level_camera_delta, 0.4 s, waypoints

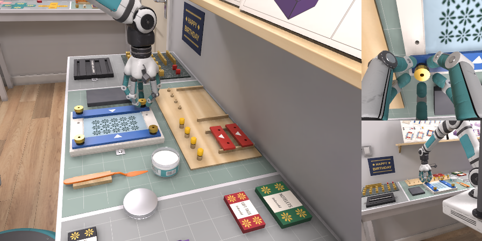R -100 419 757, 0 100 0, -77 0 64, 38, tips 0 -27 146, 25 -8 146, 16 22 146, -16 22 147, -26 -8 146. Base. Camera 462, 3 55 84, 100 -6 0

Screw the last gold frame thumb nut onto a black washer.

R500501500500406500494t500504500i496501500m498497500r503496500l503501500 B499500500
